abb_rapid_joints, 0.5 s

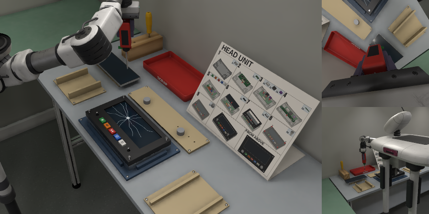R joints 53 112 -78 99 -66 98 -4, 720 9 1104, 0 0 -100, -81 59 0, 42. Torso joints 641. Base. Camera 99 -1079 1804, 45 61 -65, 81 -58 1
MoveAbsJ [52.9,112.2,-77.7,99.0,-66.0,97.6,-3.8], vmax, fine, tool0;
g_MoveTo 41.9;
Set_torso [641.1];
Set_base [0.0,0.0,0.0];

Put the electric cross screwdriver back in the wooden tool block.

MoveAbsJ [37.0,114.5,-85.4,84.2,-66.1,96.3,16.5], vmax, fine, tool0;
g_MoveTo 31.9;
Set_base [0.1,0.0,0.0];
